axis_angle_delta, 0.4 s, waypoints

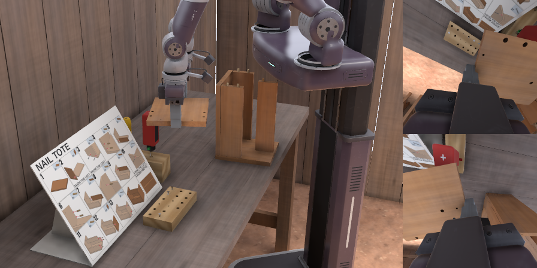R 400 -51 1027, 0 -3 -100, -27 -96 2, 0. L 463 153 1031, 0 2 -100, -28 -96 -2, 0. Base. Camera 737 1562 1663, -22 -88 -42, -97 24 0

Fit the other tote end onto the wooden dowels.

right position: -0.1 1.8 0.3; rotation: 0.52 -0.11 -0.85 2.8; gripper: 0.0
left position: 0.2 0.4 0.1; rotation: -0.41 -0.06 -0.91 2.6
base: 0.0 0.0 0.0
